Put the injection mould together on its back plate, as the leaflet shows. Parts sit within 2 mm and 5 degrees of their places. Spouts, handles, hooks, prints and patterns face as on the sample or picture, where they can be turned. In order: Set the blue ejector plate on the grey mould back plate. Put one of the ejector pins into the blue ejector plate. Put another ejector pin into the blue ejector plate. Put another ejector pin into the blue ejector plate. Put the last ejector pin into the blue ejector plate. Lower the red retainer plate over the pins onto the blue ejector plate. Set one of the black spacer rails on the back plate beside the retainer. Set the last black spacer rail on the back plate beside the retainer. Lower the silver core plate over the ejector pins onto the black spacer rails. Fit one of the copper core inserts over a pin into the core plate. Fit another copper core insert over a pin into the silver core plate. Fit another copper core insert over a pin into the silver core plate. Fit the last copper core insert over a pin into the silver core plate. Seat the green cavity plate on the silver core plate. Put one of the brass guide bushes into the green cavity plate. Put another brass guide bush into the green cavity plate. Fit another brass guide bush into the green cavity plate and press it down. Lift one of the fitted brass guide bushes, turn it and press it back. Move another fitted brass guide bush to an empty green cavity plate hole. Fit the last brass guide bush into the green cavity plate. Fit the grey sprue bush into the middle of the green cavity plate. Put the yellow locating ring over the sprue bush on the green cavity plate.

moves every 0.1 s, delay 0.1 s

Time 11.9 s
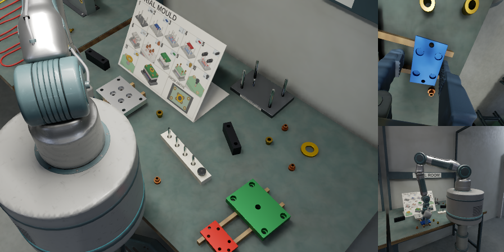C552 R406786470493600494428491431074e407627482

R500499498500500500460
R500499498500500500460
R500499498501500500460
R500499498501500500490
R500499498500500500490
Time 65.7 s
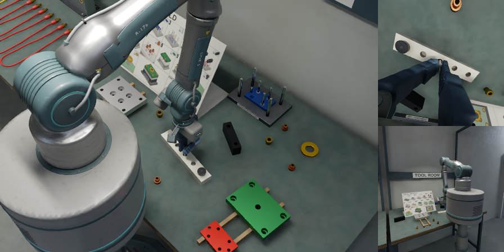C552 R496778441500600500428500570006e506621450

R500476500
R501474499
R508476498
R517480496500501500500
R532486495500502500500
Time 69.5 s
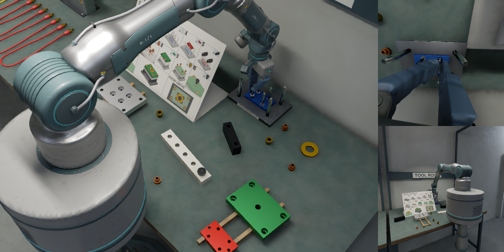C552 R556775503499600499449500586006e507642457

R499504499
R499504499
R499503499
R499503499
hold
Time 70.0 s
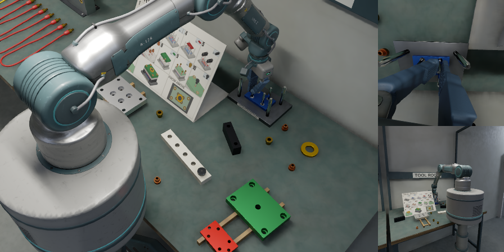C552 R556778503499600499449500586006e507645457

hold
hold
hold
R499499499500500500510
R499499499500500500506
hold
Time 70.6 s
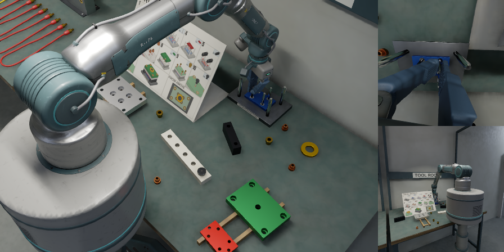C552 R556778503499600499449500586016e507645457

hold
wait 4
R499498499
R499496500
R498492500
R498486501
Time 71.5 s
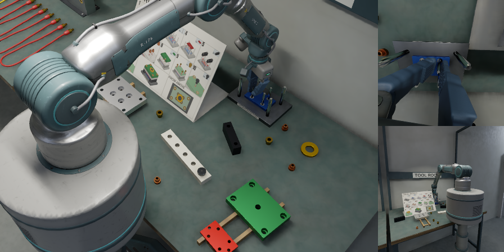C552 R556777503499600499449500586012e507644457

R498471500
R499456498500501500540
R501453490499502499540
R502463479499505499540
R505480466499508499540
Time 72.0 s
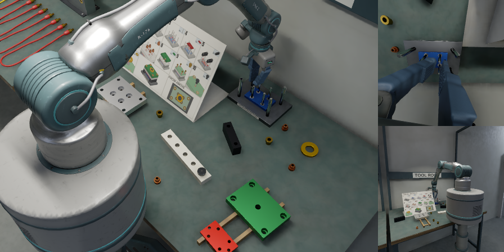C552 R556760500501600499451501587029e506627454

R507494455499510499540
R507504446498512499521
R506507443498514498500
R503508442499514498500
R501508442499514498500
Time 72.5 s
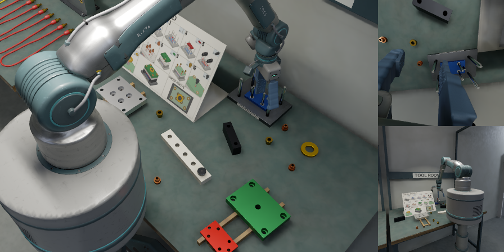C552 R560761474503600497471503596073e511619443

R498509442499514498500
R497509442500514498500
R494509442500514498500
R492509442500515499500
R489509444501515499500
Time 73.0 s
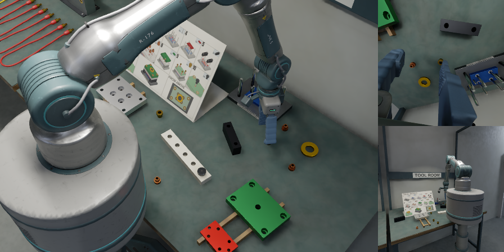C552 R559765448505600497493503600073e518615429

R488508444501515499500
R485508444501516499500
R484509445502517499500
R481509446502517499500
R480509446502517499500
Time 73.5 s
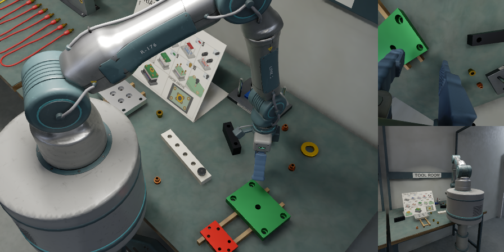C552 R552770420506600499521499598073e524614411

R478509447503518499500
R476509448503519500500
R475508449503519500500
R475507451503519500500
R474507453504519499500
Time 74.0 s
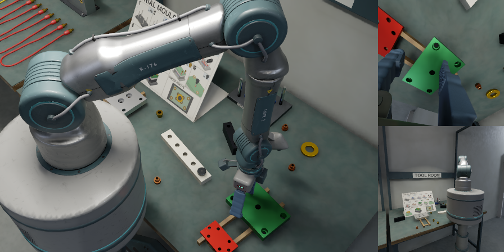C552 R541775393507600503551494586073e528616389

R473507457504519499500
R474506463503518500500
R478505469502515500500
R484503479501511500500
R489502487501507500500
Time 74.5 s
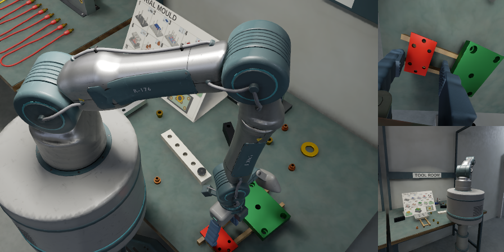C552 R529779374509599508574488566073e527620368

R494500494
hold
hold
hold
hold
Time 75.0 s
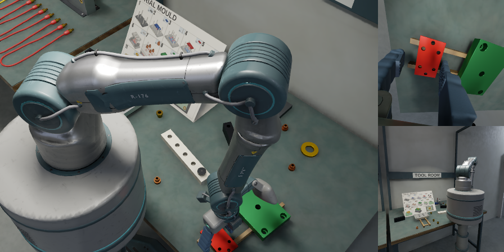C552 R527779372509599508577488563073e527620366

R499501500
R500504500
R500508500
R500510501
R499512501
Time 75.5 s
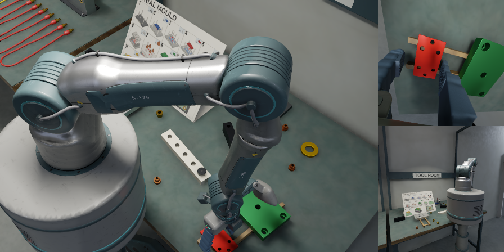C552 R528783372509599508577488562073e528624366

R499511500
R499508500
R498504500
R499501500
hold
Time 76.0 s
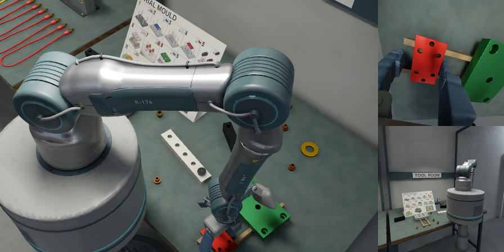C552 R528787372509599508577488563073e529628366

hold
R498499500500500500460
R498499500500500500460
R499499500500500500460
R499499500500500500460
R499499500500500499490
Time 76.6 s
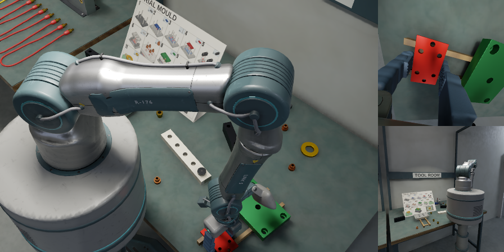C552 R528787372509599508577488563057e529628366

R498499500500500500490
R498499500500500500490
R499499500
hold
hold
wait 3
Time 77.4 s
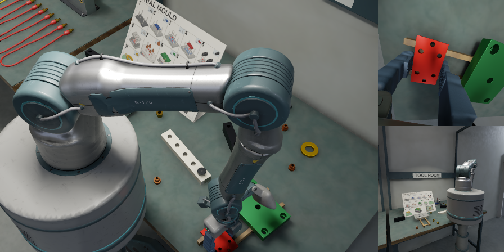C552 R528787372509599508577488563057e529628366

hold
R499499501
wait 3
R498496500
R498491500
R499483500
R499478502500499500500
